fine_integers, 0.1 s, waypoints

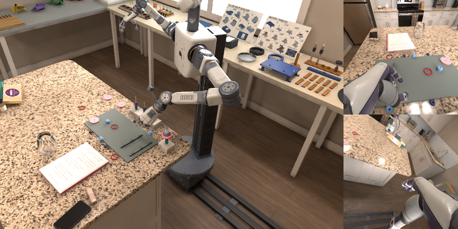R 338 -525 261, 0 0 -100, 100 0 0, 96, tips 15 -12 123, 21 106 124, 4 106 125, -13 107 122, -28 104 102. L 476 345 85, 27 -49 -83, -80 -59 9, 16, tips 15 -25 124, 15 -68 126, 6 -44 74, -10 -41 66, -22 -39 59. Base. Camera 717 1505 1072, -27 -74 -62, -95 32 3
33800,-52540,26107,22210,22215,-5,9600,1494,-1202,12307,2112,10564,12424,395,10632,12533,-1255,10667,12163,-2814,10435,10223,47638,34453,8509,24393,-11908,6788,1596,1487,-2504,12447,1512,-6850,12580,608,-4351,7410,-1001,-4060,6564,-2180,-3948,5915,0,0,0

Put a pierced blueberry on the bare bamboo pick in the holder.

33838,-52541,26092,22212,22217,5,9600,1492,-1200,12307,2113,10562,12425,393,10631,12533,-1256,10666,12164,-2815,10434,10224,51549,35452,8376,26513,-9082,6423,1512,1502,-2500,12445,1494,-6873,12578,587,-4286,7333,-1010,-4092,6514,-2196,-3953,5893,30,-27,-3
